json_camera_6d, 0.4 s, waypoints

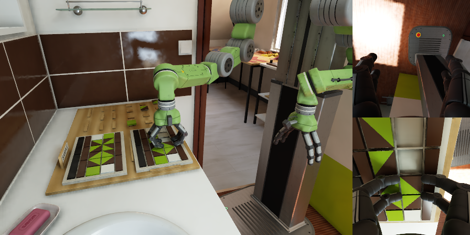R -31 102 831, 1 91 41, 97 -11 22, 35, tips 18 -26 130, 18 25 130, -18 25 130, -18 -25 130. L 437 118 819, 2 91 41, -41 -37 83, 126, tips 18 74 147, 18 -74 147, -18 -74 147, -18 74 147. Base. Camera 456, -2 -91 -41
{"right": {"position": [-0.031, 0.102, 0.831], "rotation": [-0.244, -0.393, 0.887, 0.970, -0.110, 0.218], "gripper": 0.035, "thumb": [0.018, -0.026, 0.130], "index": [0.018, 0.025, 0.130], "middle": [-0.018, 0.025, 0.130], "ring": [-0.018, -0.025, 0.130]}, "left": {"position": [0.437, 0.118, 0.819], "rotation": [-0.911, 0.184, -0.369, -0.411, -0.368, 0.834], "gripper": 0.126, "thumb": [0.018, 0.074, 0.147], "index": [0.018, -0.074, 0.147], "middle": [-0.018, -0.074, 0.147], "ring": [-0.018, 0.074, 0.147]}, "base": [0.000, 0.000, 0.000]}

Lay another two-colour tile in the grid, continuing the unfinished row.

{"right": {"position": [-0.032, 0.091, 0.828], "rotation": [-0.243, -0.395, 0.886, 0.970, -0.102, 0.220], "gripper": 0.048, "thumb": [0.018, -0.032, 0.130], "index": [0.018, 0.032, 0.130], "middle": [-0.018, 0.032, 0.130], "ring": [-0.018, -0.031, 0.130]}, "left": {"position": [0.436, 0.117, 0.819], "rotation": [-0.911, 0.183, -0.369, -0.411, -0.367, 0.834], "gripper": 0.126, "thumb": [0.018, 0.074, 0.147], "index": [0.018, -0.074, 0.147], "middle": [-0.018, -0.074, 0.147], "ring": [-0.018, 0.074, 0.147]}, "base": [0.000, 0.000, 0.000]}
